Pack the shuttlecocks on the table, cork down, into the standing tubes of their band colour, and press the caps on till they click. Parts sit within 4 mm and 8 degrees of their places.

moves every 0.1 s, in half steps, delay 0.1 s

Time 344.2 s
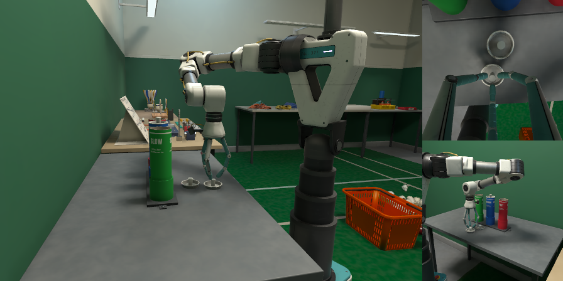C512 R504581492500600500535500594027t500480699i517510700m483510699e480474569

R502532500
R502522500
hold
R504504499
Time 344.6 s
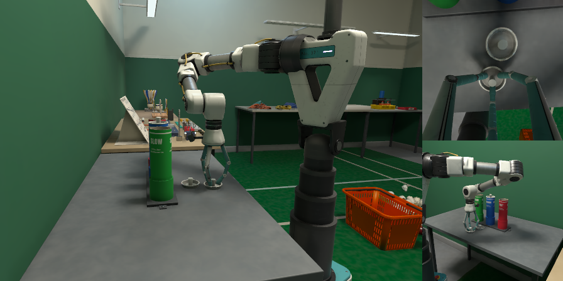C512 R504587492500600500535500594027t500480699i517510700m483510699e479476567

hold
hold
hold
Rt500502500i498498500m502499500
Rt500504500i496497500m504498500
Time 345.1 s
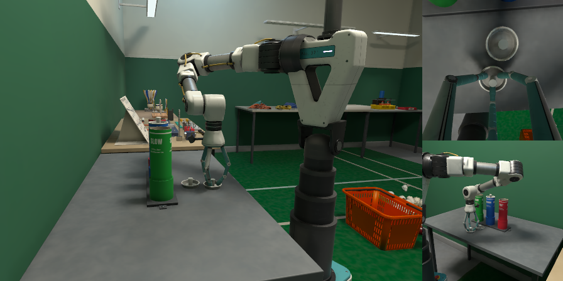C512 R504588492500600500535500594026t500480699i517510700m483510699e479476566

Ri496497500
Rt500504500i495498500m504498500
Rt500504500i495498500m504498500
Rt500504500i495498500m504498500
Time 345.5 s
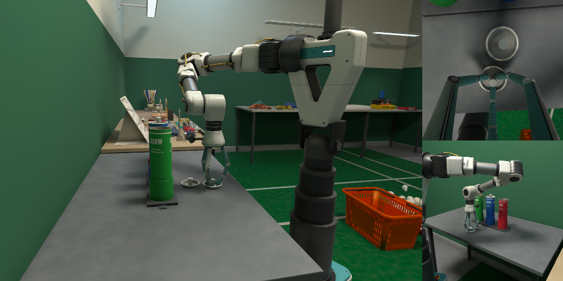C512 R504588492500600500535500594016t500485699i512507700m487508699e479476566

Rt500504500i495497500m504498500
Rt500502500i496498499m503498499
Rt500506497i490494495m509494496
Rt500511495i484491492m516491493
R502496500t500513495i483490492m518490493
